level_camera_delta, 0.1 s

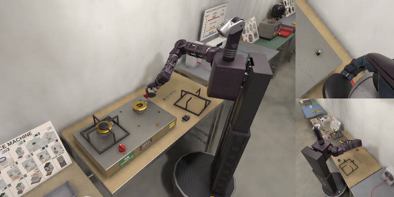R 27 913 1238, 0 100 0, -85 0 53, 52, tips 13 7 104, 20 72 106, 5 72 105, -8 35 48, -18 34 43. Base. Camera 1030, 0 61 79, 100 0 0

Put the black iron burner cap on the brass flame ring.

R481464460500500500485t501515499i499491500m500492499r500500500l500501500 B500500500
